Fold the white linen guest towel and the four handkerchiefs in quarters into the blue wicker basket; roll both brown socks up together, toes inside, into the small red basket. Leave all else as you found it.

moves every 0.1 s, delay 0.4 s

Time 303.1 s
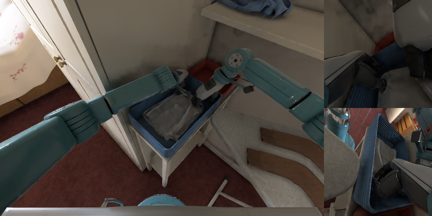C555 R550620343517597517405521477027t515526624i521568625m504568626e602570285 L527620365518597517459523412028t515476625i521433625m504433625e449576293 E500554

R489484483502513503500 L485482481499500501500e478496501
R491486485501511503500 L484484481498500502500
R493488486500510503500 L484486480497500503500
R493489487500510503500 L483487479
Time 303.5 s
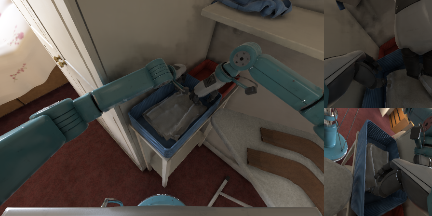C555 R545611337518597517402520494026t515526624i521568625m504567625e607569282 L523610360518597518459524412026t515474624i521433625m504433625e441575293 E500554

R494490488500511503500 L482487478498500502500
R495490488501510503500 L481489478497500503500
R495491488501510503500 L481490478497500503500
R496492488500510503500 L482491477497500502500
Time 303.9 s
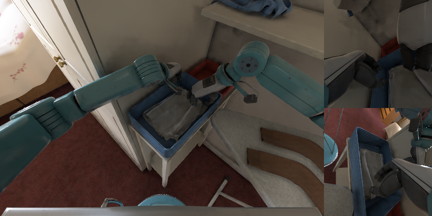C555 R541605331518597517402516510026t515526624i521568625m504567625e610569279 L517603352516597516459522411026t515474624i521433625m504433625e432574293 E500554

R496493488500510502500 L482493477497500502500
R496493489500511502500 L481495477498500502500
R496493489500513503500 L481495477498500502500
R497494488500513503500 L481495477498500502500e482495494
